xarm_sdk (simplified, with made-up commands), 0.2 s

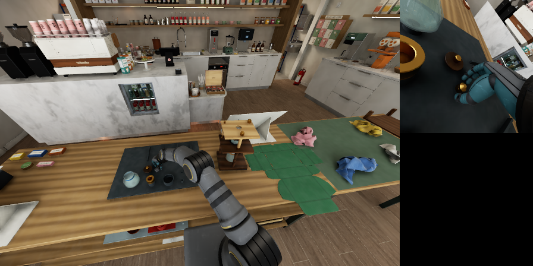R 570 337 829, 0 0 -100, 70 71 0, 34, tips 13 16 104, 20 63 105, 5 63 105. Base. Head -9 41. Camera 23 147 1570, 74 -11 -66, -15 -99 0
arm.set_servo_cartesian([569.8, 337.2, 828.6, 179.9, 0.1, 135.3])
arm.set_gripper_position(363)
arm.move_thumb(12.5, 15.9, 104.3)
arm.move_index(20.1, 62.6, 104.9)
arm.move_middle(5.0, 63.3, 104.7)
base.move(0.0, 0.0, 0.0)
head.move(-8.6, 41.3)

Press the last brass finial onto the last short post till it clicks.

arm.set_servo_cartesian([569.6, 337.1, 826.9, 179.9, 0.0, 135.3])
arm.move_thumb(12.6, 15.7, 104.3)
arm.move_middle(5.0, 63.4, 104.6)
head.move(-8.5, 41.3)
